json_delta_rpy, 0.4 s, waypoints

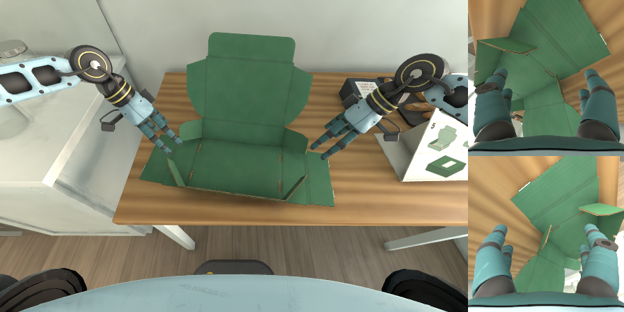R 453 -260 111, 2 41 -91, -77 59 25, 112, tips 19 -66 131, 19 65 131, -19 65 131, -19 -65 131. L 471 196 111, -2 -41 -91, 82 52 -25, 112, tips 18 66 131, 19 -65 131, -19 -66 131, -19 65 131. Base. Head 0 56. Camera 125 0 516, 56 0 -83, 0 -100 0

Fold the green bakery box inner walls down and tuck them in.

{"right": {"position": {"x": -20.5, "y": -7.0, "z": -17.8}, "rotation": {"roll": 4.8, "pitch": 9.8, "yaw": -15.9}, "grip": 0.73, "thumb": {"thumb_x": 0.0, "thumb_y": 19.0, "thumb_z": 0.3}, "index": {"index_x": 0.0, "index_y": -18.3, "index_z": 0.4}, "middle": {"middle_x": 0.0, "middle_y": -18.3, "middle_z": 0.4}, "ring": {"ring_x": 0.0, "ring_y": 17.4, "ring_z": 0.4}}, "left": {"position": {"x": -0.5, "y": 22.3, "z": -18.0}, "rotation": {"roll": -3.1, "pitch": 10.2, "yaw": 12.0}, "grip": 0.75, "thumb": {"thumb_x": 0.0, "thumb_y": -19.0, "thumb_z": -0.7}, "index": {"index_x": 0.0, "index_y": 16.4, "index_z": -0.7}, "middle": {"middle_x": 0.0, "middle_y": 17.1, "middle_z": -0.6}, "ring": {"ring_x": 0.0, "ring_y": -16.9, "ring_z": -0.7}}, "base": {"forward": 0.1, "left": -0.1, "turn_left": 0.0}, "head": {"pan": 0.7, "tilt": 0.0}}
